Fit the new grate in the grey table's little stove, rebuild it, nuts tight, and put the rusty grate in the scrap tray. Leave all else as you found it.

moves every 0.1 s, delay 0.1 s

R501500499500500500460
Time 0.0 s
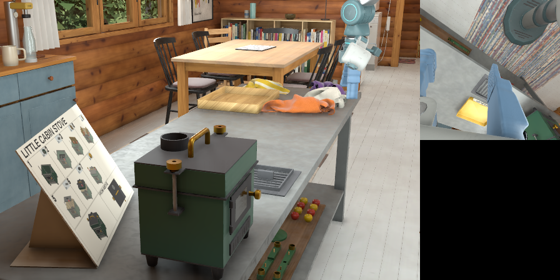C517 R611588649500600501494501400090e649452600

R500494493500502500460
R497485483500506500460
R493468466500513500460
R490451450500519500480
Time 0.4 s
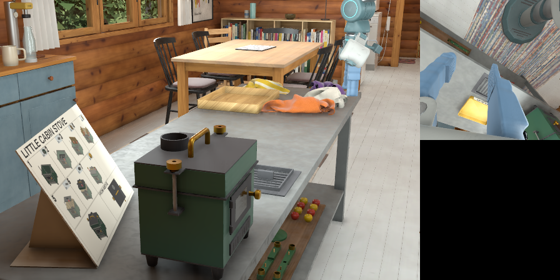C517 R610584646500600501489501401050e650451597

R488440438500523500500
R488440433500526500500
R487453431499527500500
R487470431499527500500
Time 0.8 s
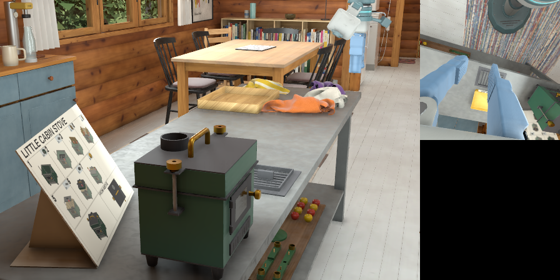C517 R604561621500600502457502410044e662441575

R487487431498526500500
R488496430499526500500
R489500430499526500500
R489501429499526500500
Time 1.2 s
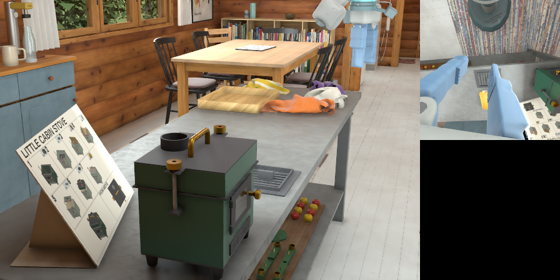C517 R598556594501600502427502432044e670438563

R489501429498527501500
R489501429498527501500
R490501429499527501500
R490501429499526500500
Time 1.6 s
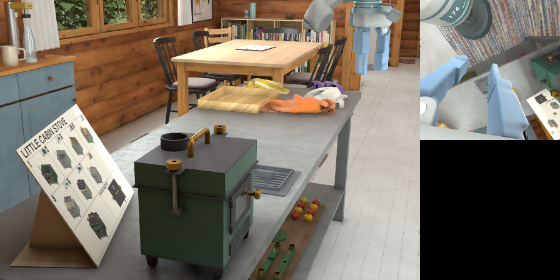C517 R593556566500600502407501463044e671438559

R491501429499526500500
R491501429498526501500
R492501429498527501500
R492501429498527501500
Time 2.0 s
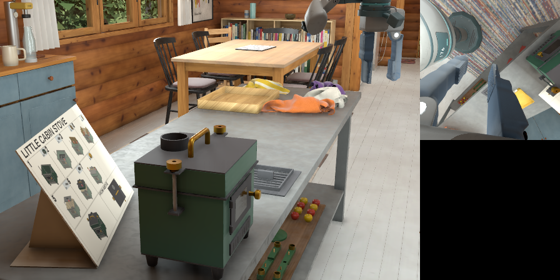C517 R589556537500600502400500499044e666439555

R493501429499526500500
R493501429499526500500
R494501429499526500500
R494501429499527500500
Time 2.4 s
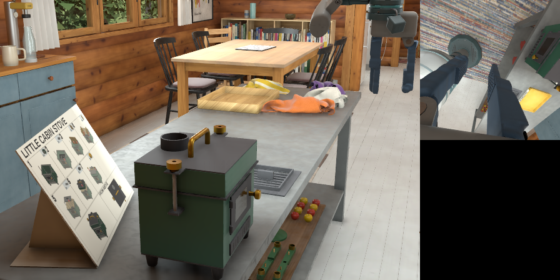C517 R585556509500600501406500535044e658441546

R495501431499526500500
R495502433499525500500
R496502448498519500500
R498501472498510500500
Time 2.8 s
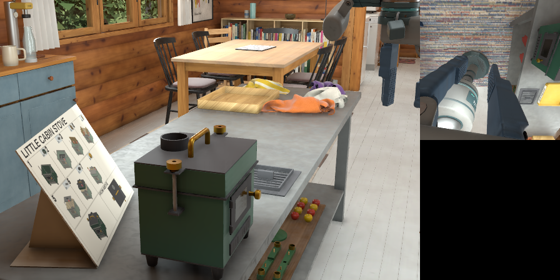C517 R583556481500600501425499566044e650446534

hold
hold
R501501501499500500500
hold
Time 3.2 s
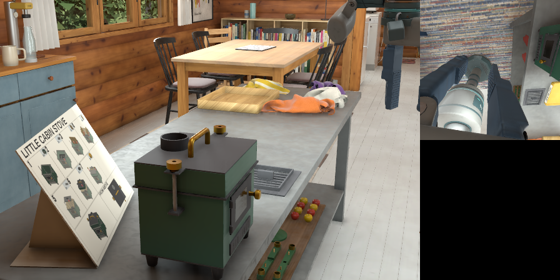C517 R582556477500600500428500569044e648447530

hold
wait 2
R501500502
R502500503
hold
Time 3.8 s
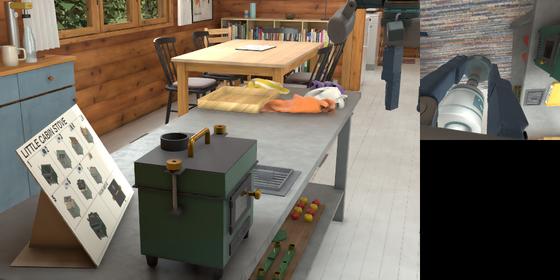C517 R582556477501600500428501569044e648447530

hold
R501501501
hold
B501500500
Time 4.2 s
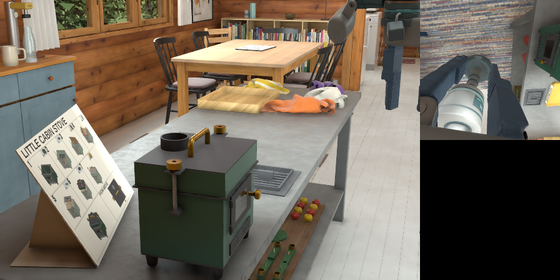C517 R582556477501600500428501569044e648447530

B508499500
B521498500
B536497500
B549496500
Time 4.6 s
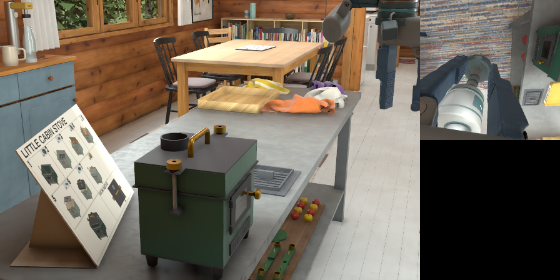C517 R578556478500600500428500569044e644447531

B558495500
B563494500
B563494499
B560495499
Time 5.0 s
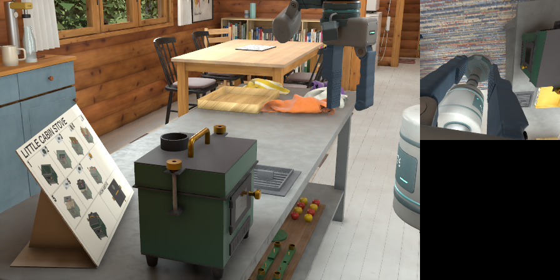C517 R554556482501600500428501569044e623447534

B554496500
B544496500
B530497500
B515498500
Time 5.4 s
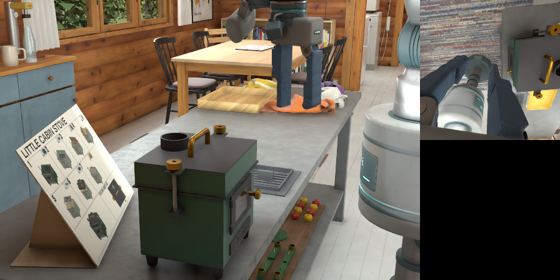C517 R534556485501600500428501570044e601447537

hold
hold
hold
hold
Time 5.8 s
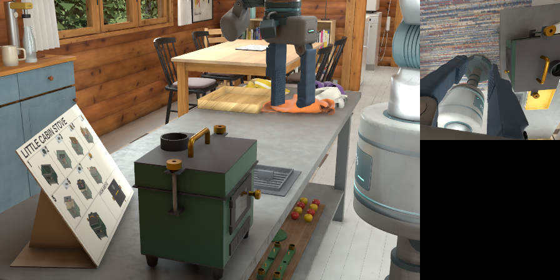C517 R533556485500600500428501570044e598447538

hold
hold
hold
R501502501
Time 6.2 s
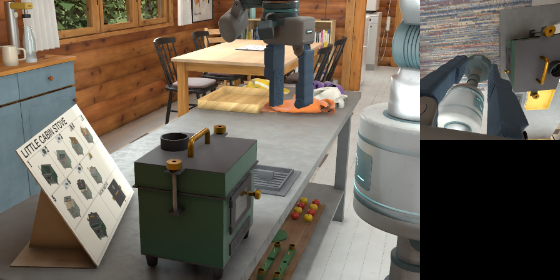C517 R532556485501600500428501570044e597447538

R501508501e499508500
R501516501e500516500
R502521501e500522500
R501518501e500519501
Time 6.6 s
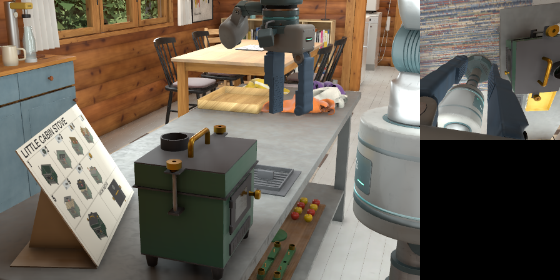C517 R532560485501600500428501570044e597450538

R501511501e500512501
hold
hold
hold
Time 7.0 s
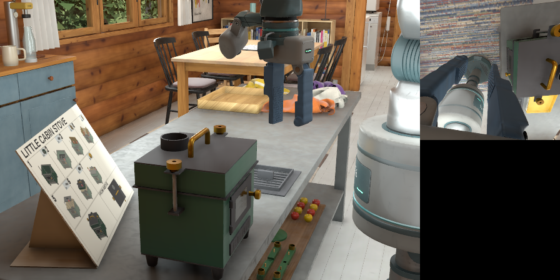C517 R532564485501600500428501570044e597456538

hold
hold
R498501509
R494501519500499500500
R487500536500498500500
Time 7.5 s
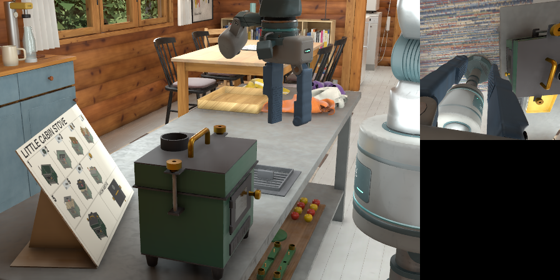C517 R531564487501600500428501570044e597455538

R481500548500497500500
R477500557500496501500
R476501560500496501500
R476500560501496501500
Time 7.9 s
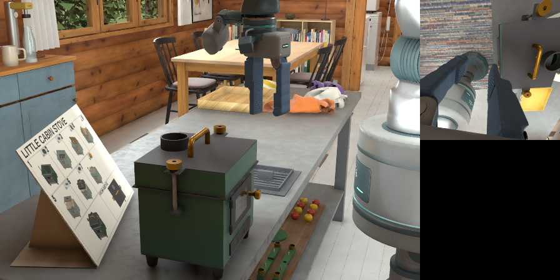C517 R523564506501600499425501566044e596454545

R475500561501496501500
R475501561501496501500
R475501561501497501500
R475503560501497501500
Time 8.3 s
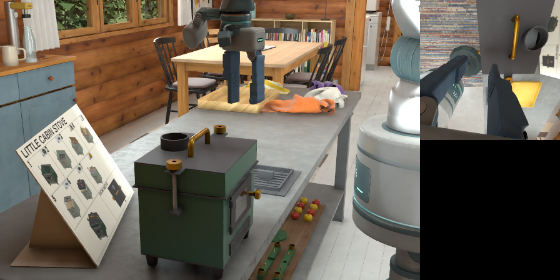C517 R513564531500600499421501562044e594454553

R476507558501496501500
R480521548
R486534536501498501500
R492537520
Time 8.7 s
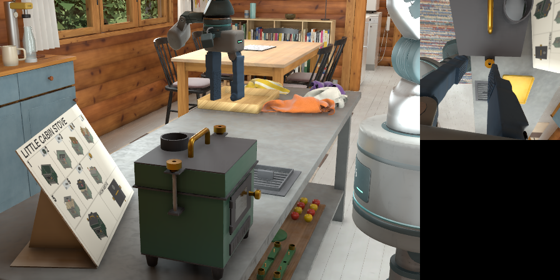C517 R505569552500600499419500559044e587456560

R497531508
R501521501
R502512500
R501505500
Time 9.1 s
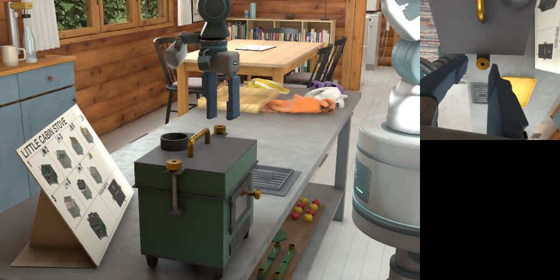C517 R503580556500600500418500558044e580460562

R501503500
hold
hold
R501501500
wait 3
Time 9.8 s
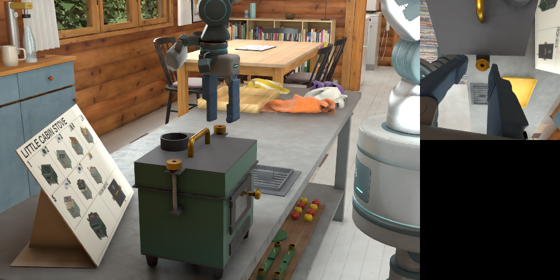C517 R503581555499600500418499558044e579460561

hold
R501501499
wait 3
R501511501
R501520500
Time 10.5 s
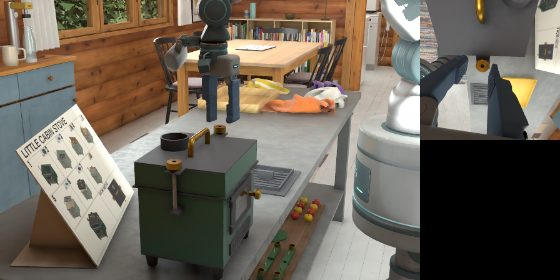C517 R503581555499600500418499558044e579460561

R503521499
R504512498500499501460
R504505499500499501460
R502501500500500500460
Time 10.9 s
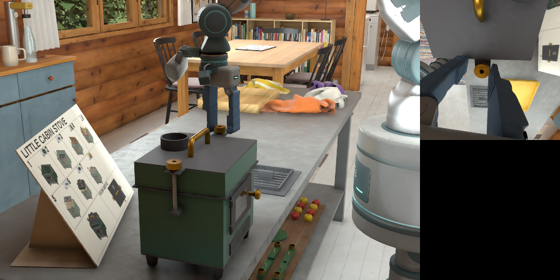C517 R503588555499600500418499558044e576462561

hold
R502501500500500500472
hold
R501501500500496500500
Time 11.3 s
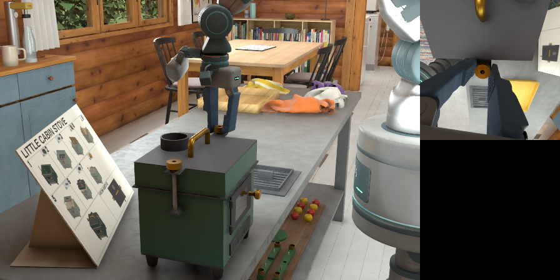C517 R504588555499600500418499558028e576462561

R501501498500477500500
R500501495500455500500
R501501493500442500500
R502501493500439500500
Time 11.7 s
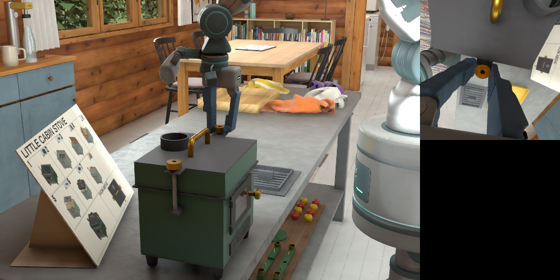C517 R503588554499600501405499531028e576462560

R503501493500439499500
R504501494500440499500
R506501495500440499500
R507501496500440500500
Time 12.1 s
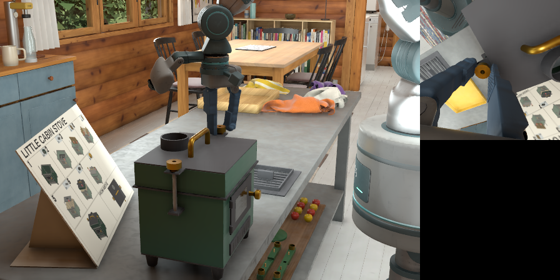C517 R504588551499600501414499449028e576462559

R507501497500440499500
R508501498500440499500
R508501500501440499500
R508501501501440500500
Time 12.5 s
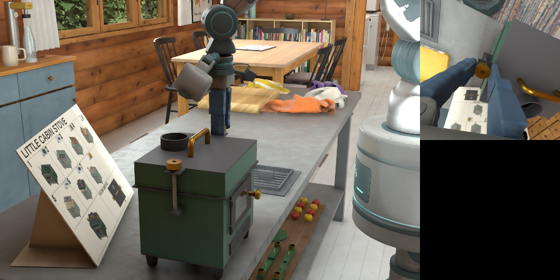C517 R506588549499600500481500402028e578461558

R508501502501440499500
R507501503501440499500
R506501505501440499500
R505501506501440500500
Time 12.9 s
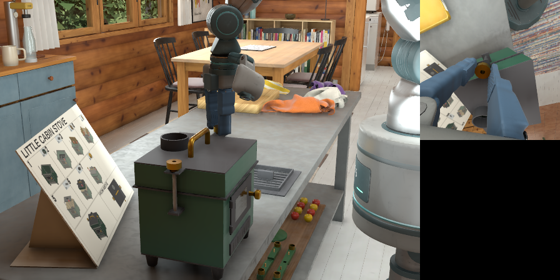C517 R509588550499600500561501421028e579460559

R504500506501440500500
R503500507501440500500
R502500507501440500500
R500500507501440500500
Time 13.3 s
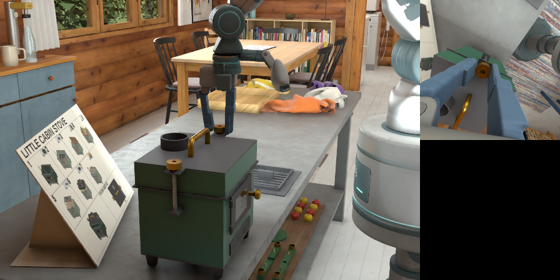C517 R510588552499600500600501493027e580460560

R499500506501440500500
R497500506501440500500
R496500504501440500500
R496500503501444501500
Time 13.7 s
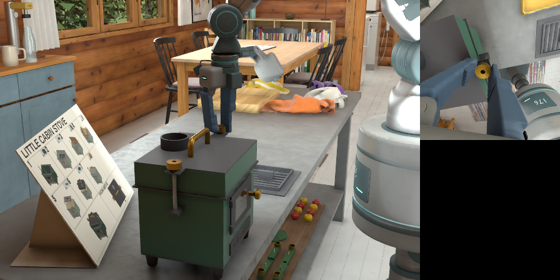C517 R509588555499600500572501570027e580460561

R498501502501464501500
R500501501501485501500
hold
hold
